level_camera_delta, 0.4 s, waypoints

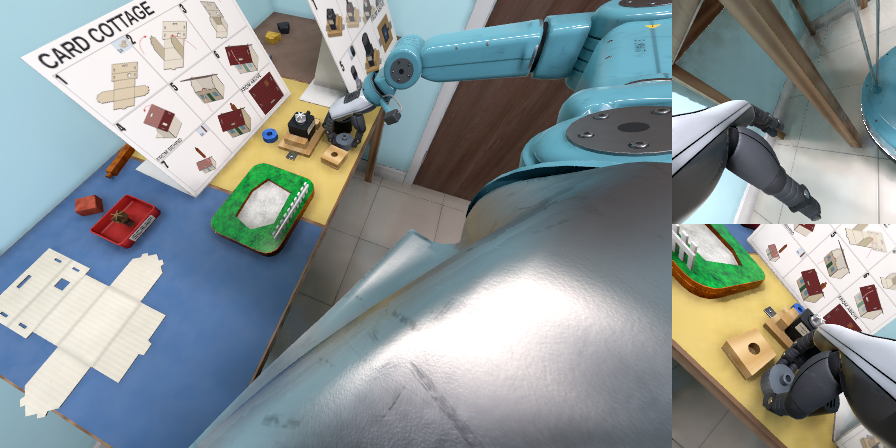R 22 436 469, 0 100 0, -96 0 28, 37, tips 15 21 124, 21 73 125, 4 74 125. L -247 728 -308, 0 100 0, 41 0 -91, 96, tips 15 12 123, 21 -106 124, 4 -106 125. Base. Camera 1236, 0 89 47, 100 0 0

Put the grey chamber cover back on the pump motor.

R489442504500489500485t503528491i499481495m501490498 L500500500t500500500 B500500500
